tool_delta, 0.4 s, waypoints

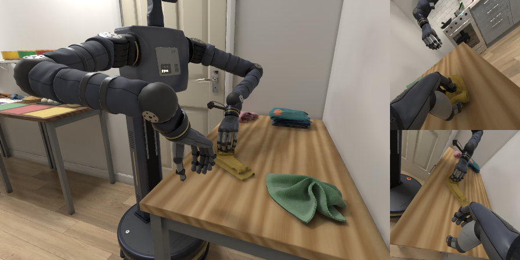R -19 274 482, -1 100 0, 60 0 80, 34, tips 15 22 124, 21 71 125, 4 72 125, -13 72 122, -28 74 109. L 106 354 797, -7 98 -18, 33 19 92, 22, tips 15 -30 123, 21 -66 125, 4 -68 125, -13 -65 122, -28 -67 109. Base. Camera 1172, -1 32 95, 100 2 0

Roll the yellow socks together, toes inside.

R500500500500500500501t500500500i500500500m500500500r500500500l500500500 L500498504500500500497t500495499i500503499m500502499r500502500l500502500 B500500500
